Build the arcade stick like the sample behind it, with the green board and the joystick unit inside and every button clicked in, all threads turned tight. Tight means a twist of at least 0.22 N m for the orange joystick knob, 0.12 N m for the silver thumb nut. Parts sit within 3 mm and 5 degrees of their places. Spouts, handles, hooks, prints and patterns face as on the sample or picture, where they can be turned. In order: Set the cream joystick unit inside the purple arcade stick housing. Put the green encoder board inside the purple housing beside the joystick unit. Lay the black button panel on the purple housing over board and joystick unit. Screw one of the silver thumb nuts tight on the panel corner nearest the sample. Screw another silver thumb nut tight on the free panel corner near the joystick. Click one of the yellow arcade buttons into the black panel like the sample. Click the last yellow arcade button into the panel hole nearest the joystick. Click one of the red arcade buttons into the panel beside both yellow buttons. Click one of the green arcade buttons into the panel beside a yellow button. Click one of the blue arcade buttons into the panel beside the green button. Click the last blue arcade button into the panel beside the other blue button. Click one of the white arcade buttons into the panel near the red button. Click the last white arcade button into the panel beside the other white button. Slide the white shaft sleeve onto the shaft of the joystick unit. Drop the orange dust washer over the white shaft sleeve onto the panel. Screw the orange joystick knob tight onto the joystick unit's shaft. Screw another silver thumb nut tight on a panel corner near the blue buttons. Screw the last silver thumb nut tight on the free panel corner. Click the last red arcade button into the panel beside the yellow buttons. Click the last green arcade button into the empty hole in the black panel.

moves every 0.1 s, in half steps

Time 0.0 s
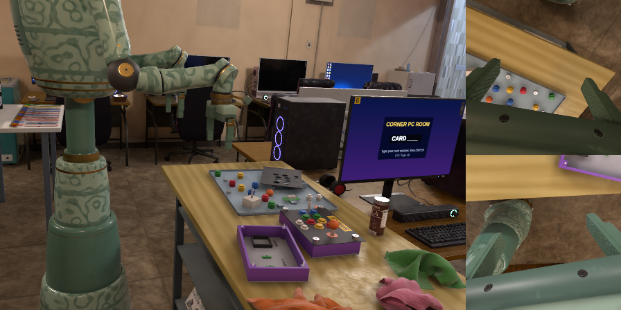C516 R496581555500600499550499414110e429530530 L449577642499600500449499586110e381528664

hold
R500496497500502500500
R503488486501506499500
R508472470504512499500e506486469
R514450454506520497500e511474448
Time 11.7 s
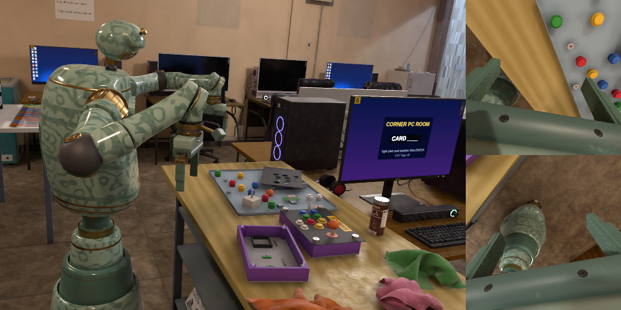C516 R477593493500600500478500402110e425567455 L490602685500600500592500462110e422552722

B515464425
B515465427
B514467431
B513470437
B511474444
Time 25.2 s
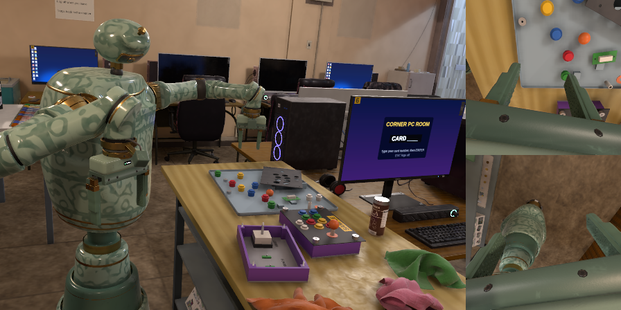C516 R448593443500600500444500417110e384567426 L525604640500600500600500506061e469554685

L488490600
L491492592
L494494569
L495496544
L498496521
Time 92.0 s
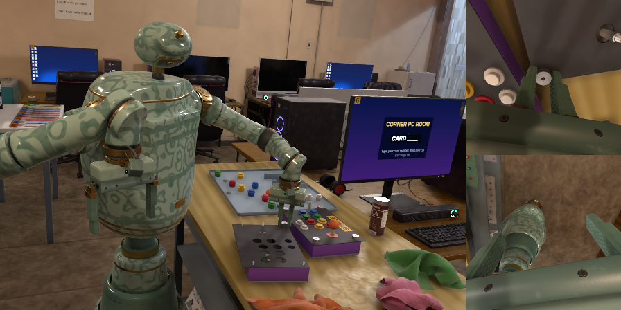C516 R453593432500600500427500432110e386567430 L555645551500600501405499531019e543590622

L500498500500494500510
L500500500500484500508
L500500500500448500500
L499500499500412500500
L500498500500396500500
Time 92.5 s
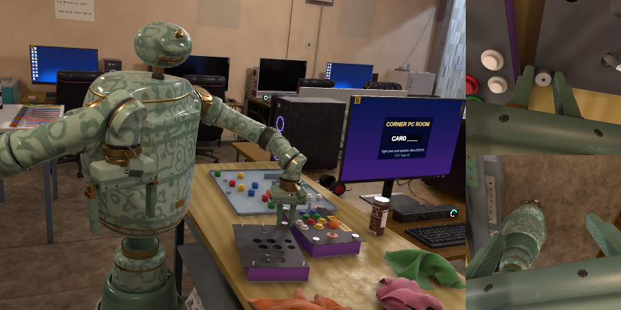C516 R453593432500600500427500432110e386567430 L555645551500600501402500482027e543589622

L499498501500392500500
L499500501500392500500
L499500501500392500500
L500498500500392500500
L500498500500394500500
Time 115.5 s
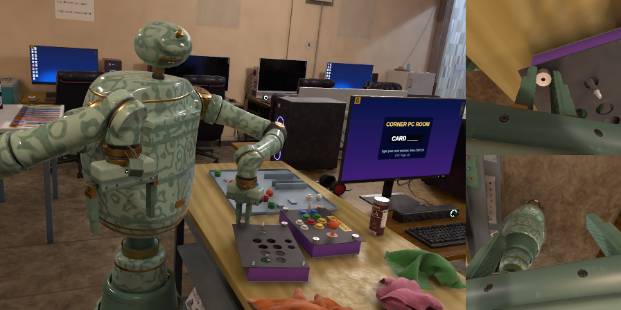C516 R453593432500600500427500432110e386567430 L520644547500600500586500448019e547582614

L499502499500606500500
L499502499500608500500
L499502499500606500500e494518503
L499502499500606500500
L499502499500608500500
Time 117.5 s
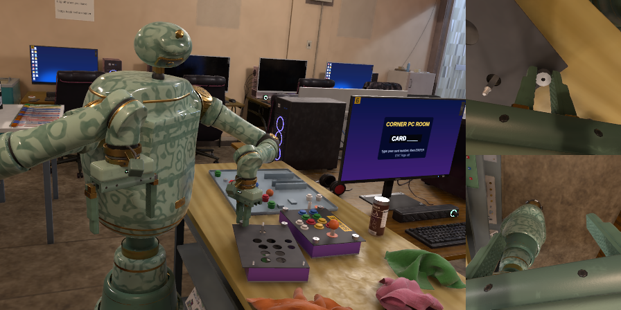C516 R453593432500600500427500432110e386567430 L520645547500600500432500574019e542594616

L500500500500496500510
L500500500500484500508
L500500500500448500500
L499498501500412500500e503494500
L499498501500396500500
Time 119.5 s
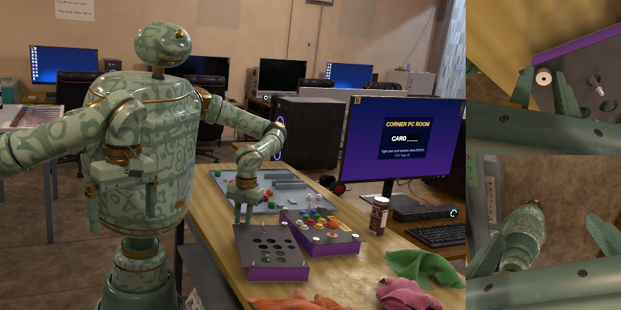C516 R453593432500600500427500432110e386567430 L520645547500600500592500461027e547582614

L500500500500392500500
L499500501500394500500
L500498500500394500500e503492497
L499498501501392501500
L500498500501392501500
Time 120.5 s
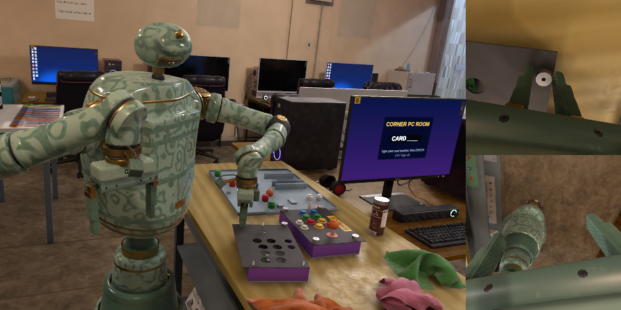C516 R453593432500600500427500432110e386567430 L520645547500600500492500600022e549576612

L499498501500444500500
L500498500500494500500
L500498500500548500500
L500498500500588500500e496514504
L500498500500604500500
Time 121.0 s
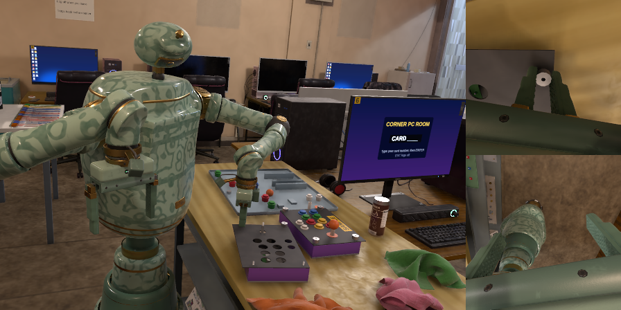C516 R453593432500600500427500432110e386567430 L520645547500600501521500598019e549576612

L499498499500608500500
L499498499500608500500
L499498499499606501500
L499498499500608500500
L499498499500608500500e496516504
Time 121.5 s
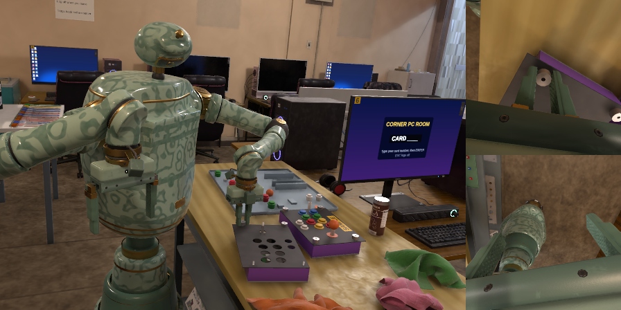C516 R453593432500600500427500432110e386567430 L520645547500600501595500531019e548579613

L499498499499606501500
L499498499499606501500
L499498499500606500500
L499498499499608501500
L499498499499608501500
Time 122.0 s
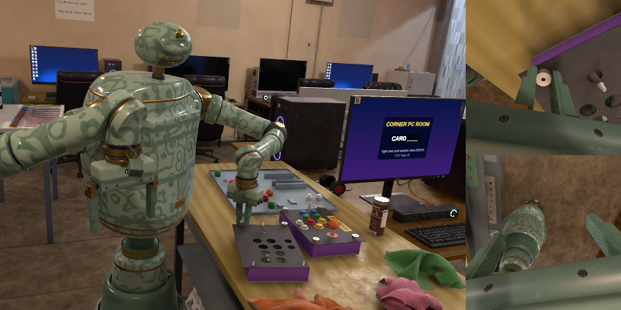C516 R453593432500600500427500432110e386567430 L520645547500600500576500435019e547582614

L499498499500606500500e494516503
L497498500500606500500
L497498500501608501500
L497498500501608501500
L497498500501606501500
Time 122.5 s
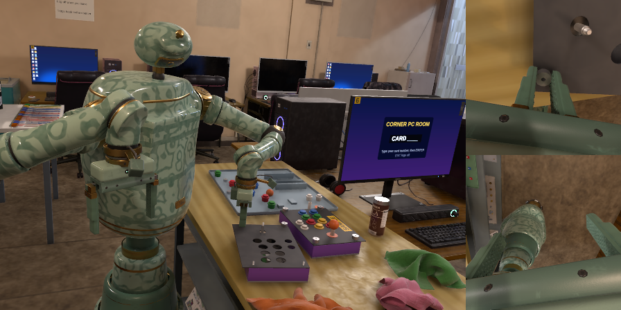C516 R453593432500600500427500432110e386567430 L520645547500600500483500401019e545586615

L497498500500606500500e494516503
L497498500500608500500
L497498500501608501500
L497498500500606500500
L497498500500606500500e493516501
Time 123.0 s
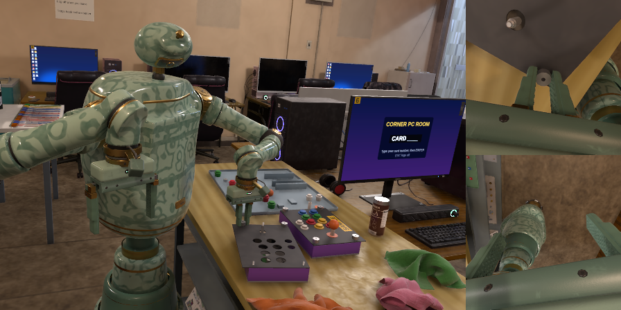C516 R453593432500600500427500432110e386567430 L520645547500600500407500464019e544589615

L497498500500606500500
L497498500500608500500
L499498501500608500500
L500498500500608500500e490516501
L500498500500598500500
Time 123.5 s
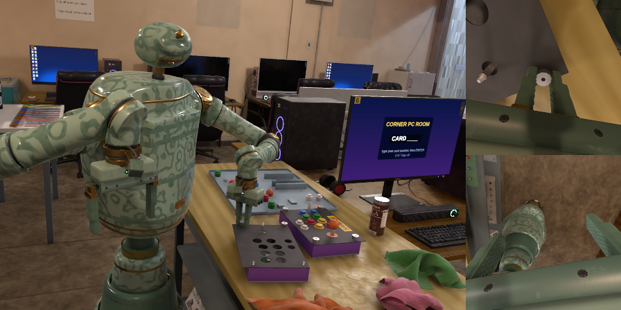C516 R453593432500600500427500432110e386567430 L520645547500600500421500561019e542594616

L500498500500560500500
L500498500500520500500
hold
L500498500500500500500
L500498500500500500510
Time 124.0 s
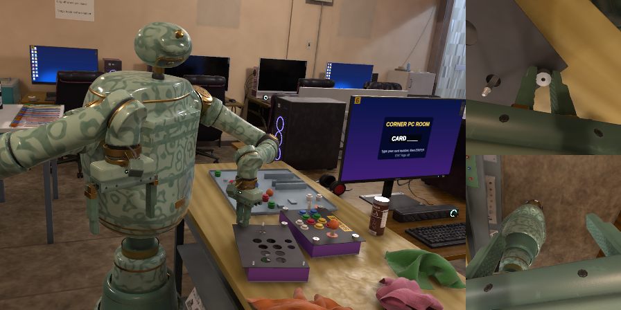C516 R453593432500600500427500432110e386567430 L520645547500600500433500574025e541595616

L500498500500496500508
L499500501500484500500
L499500501500448500500
L499500501500412500500
L500500500500396500500
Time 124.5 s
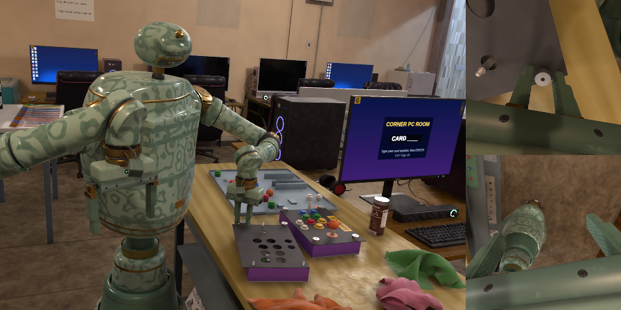C516 R453593432500600500427500432110e386567430 L520645547500600500410500543027e542593616

L500498500500392500500e506490497
L500498500500392500500
L500500500500392500500
L499500501500394500500
L499498501500394500500
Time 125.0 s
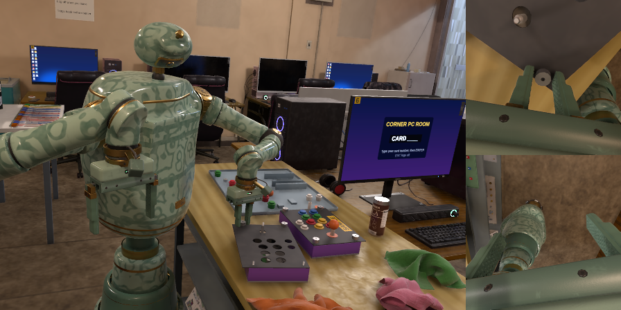C516 R453593432500600500427500432110e386567430 L520645547500600500423500437027e544589615

L500498500500392500500e504490496
L500500500500392500500
L499500501501394501500
L499498501501394501500
L500498500500392500500e503490497
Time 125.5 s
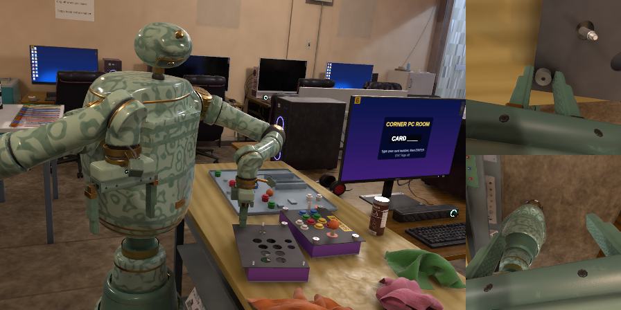C516 R453593432500600500427500432110e386567430 L520645547500600500515500401027e546585614

L500500500500392500500
L499500501500394500500
L500498500501394499500
L500498500500392500500
L500500500500392500500e503492497
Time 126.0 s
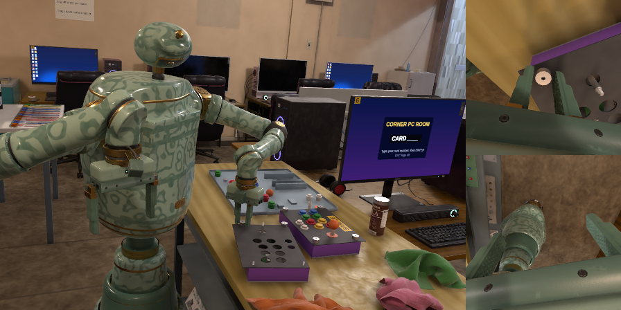C516 R453593432500600500427500432110e386567430 L520645547500600500588500452027e547582614

L499500501501392501500
L500498500500394500500
L500498500500394500500
L499500501500392500500e501494499
L500500500500392500500
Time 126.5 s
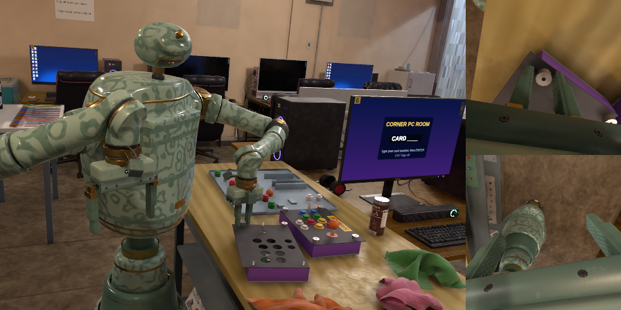C516 R453593432500600500427500432110e386567430 L520645547500600500580500560027e548579613

L500500500500394500500
L500498500500392500500
L499498501500392500500
L499498501500394500500e501492499
L500500500500402500473
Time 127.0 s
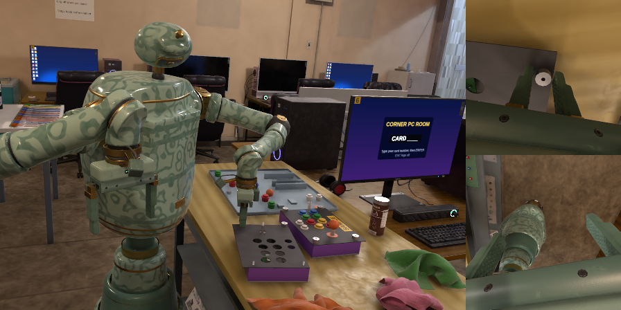C516 R453593432500600500427500432110e386567430 L520645547500600500491500600027e549576612

L500500500500442500500
L500500500500494500500
L500500500500548500500
L500500500500590500500
L500500500500606500500
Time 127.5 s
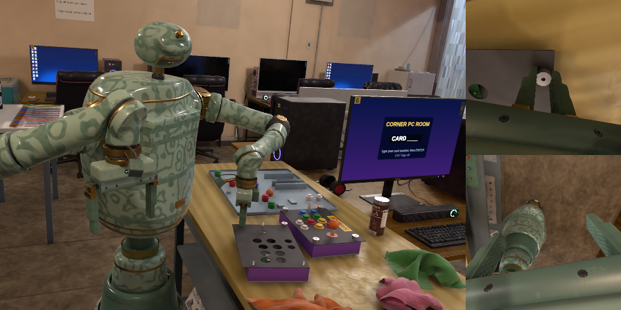C516 R453593432500600500427500432110e386567430 L520645547500600500521500598018e549576612

L499500499500608500500e497516503
L499500499500606500500
L499500499500606500500
L499500499500608500500
L499500499500608500500
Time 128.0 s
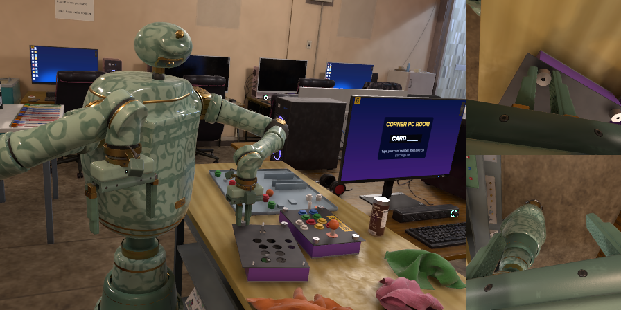C516 R453593432500600500427500432110e386567430 L520645547500600500595500532018e548579613

L499500499500608500500e494516506
L499500499501606501500
L499500499501606501500
L499500499501606501500
L499500499501608501500
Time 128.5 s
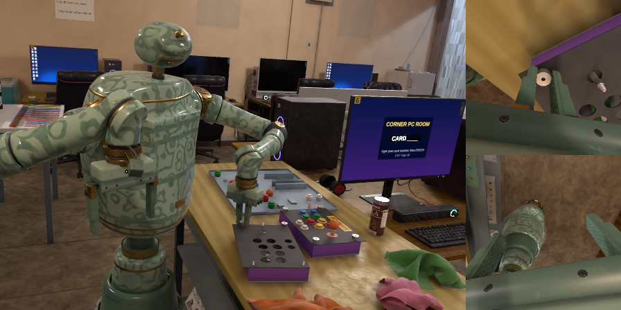C516 R453593432500600500427500432110e386567430 L520645547500600500576500435018e547582614

L499500499501608501500e494518503
L497500500501608501500
L497500500501606501500
L497500500501606501500
L497500500501608501500
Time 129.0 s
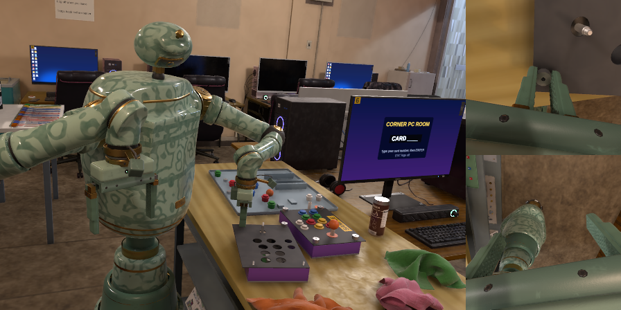C516 R453593432500600500427500432110e386567430 L520645547500600500484500401018e545586615

L497500500501608501500
L497500500501608501500e493518501
L497500500500606500500
L497500500500606500500
L497500500500608500500
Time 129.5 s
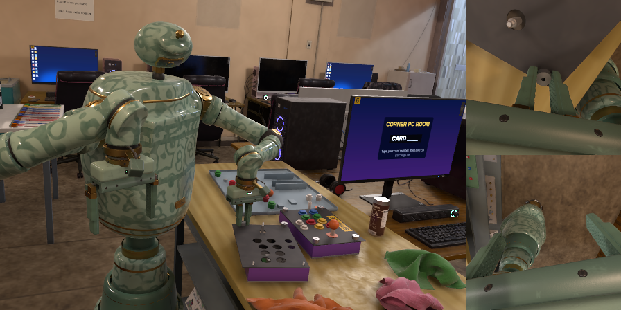C516 R453593432500600500427500432110e386567430 L520645547500600500407500463018e544590615

L497500500500608500500
L497500500500606500500e491518503
L497500500500606500500
L499500501500608500500
L500500500500600500500
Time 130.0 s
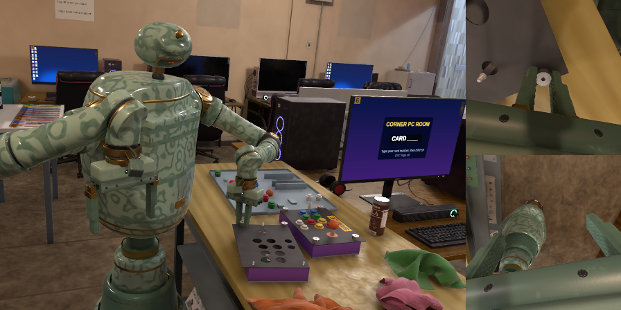C516 R453593432500600500427500432110e386567430 L520645547500600500420500561018e542593616

L500500500500560500500
L500500500500520500500
hold
hold
L500500500500496500510
L500500500500484500509
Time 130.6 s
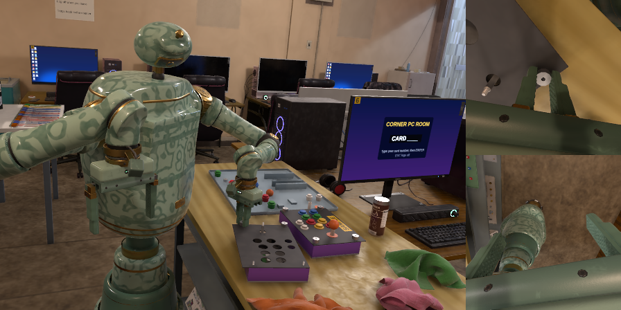C516 R453593432500600500427500432110e386567430 L520645547500600500432500573021e542594616

L500500500500448500500
L499498501500412500500e504494499
L499498501500396500500
L500500500500394500500
L500500500500392500500
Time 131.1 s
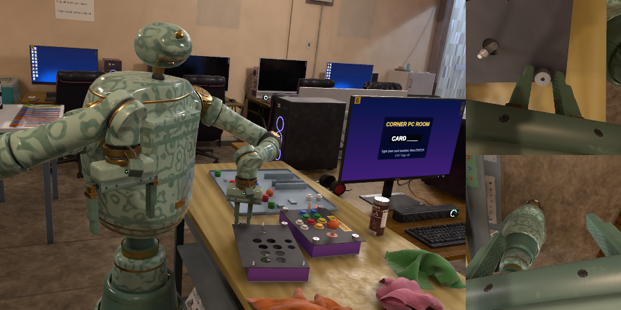C516 R453593432500600500427500432110e386567430 L520645547500600501400500504027e543591615

L500498500500392500500
L499498501500394500500e504490499
L499498501500392500500
L500500500500392500500
L500500500500394500500
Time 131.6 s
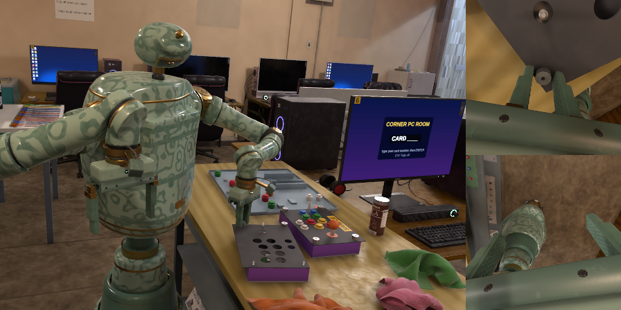C516 R453593432500600500427500432110e386567430 L520645547500600500446500416027e545588615

L500500500500394500500e503492497
L500498500500392500500
L499498501500392500500
L499500501500394500500
L500500500500394500500
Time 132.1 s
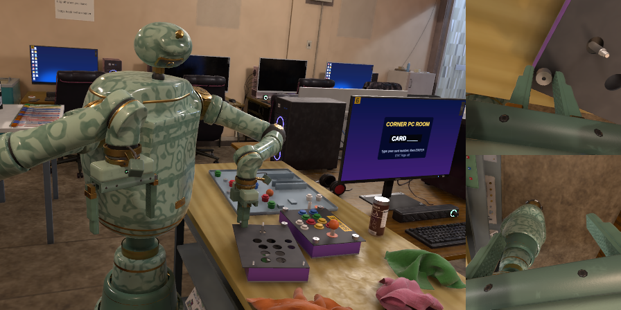C516 R453593432500600500427500432110e386567430 L520645547500600500544500410027e546584614

L500498500500392500500e503492494
L500500500501392501500
L500500500501394501500
L500498500500394500500
L499498501500392500500
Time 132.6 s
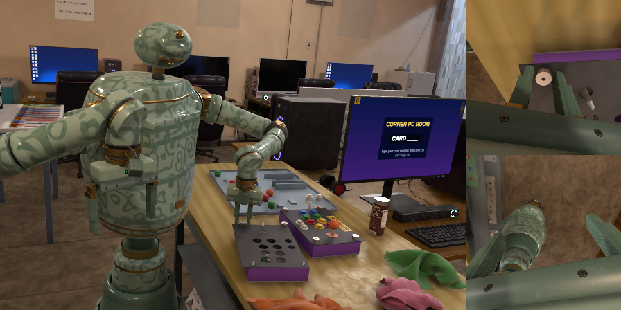C516 R453593432500600500427500432110e386567430 L520645547500600500600500492027e547581613

L499500501500392500500e501494499
L499500501500394500500
L500498500500394500500
L500498500500392500500
L500500500500392500500
